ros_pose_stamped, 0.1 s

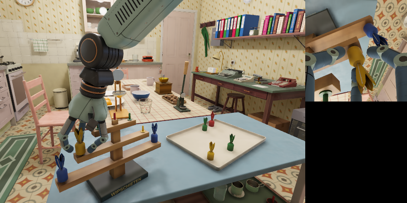R 411 451 927, 13 27 -95, 40 87 30, 40, tips 0 -28 146, 24 14 146, -24 14 146. Base. Camera -51 395 1177, 92 -28 -29, -29 -96 2
pose: {position: {x: 0.4112, y: 0.4511, z: 0.9269}, orientation: {x: 0.212, y: 0.966, z: 0.147, w: 0.035}}
gripper: {position: 0.0398}
thumb: {thumb_x: 0.0000, thumb_y: -0.0282, thumb_z: 0.1460}
index: {index_x: 0.0240, index_y: 0.0143, index_z: 0.1463}
middle: {middle_x: -0.0236, middle_y: 0.0139, middle_z: 0.1465}
base: {forward: 0.0000, left: 0.0000, turn_left: 0.000}

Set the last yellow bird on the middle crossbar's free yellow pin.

pose: {position: {x: 0.4112, y: 0.4512, z: 0.9272}, orientation: {x: 0.212, y: 0.966, z: 0.147, w: 0.035}}
gripper: {position: 0.0433}
thumb: {thumb_x: 0.0000, thumb_y: -0.0298, thumb_z: 0.1459}
index: {index_x: 0.0254, index_y: 0.0146, index_z: 0.1461}
middle: {middle_x: -0.0256, middle_y: 0.0153, middle_z: 0.1464}
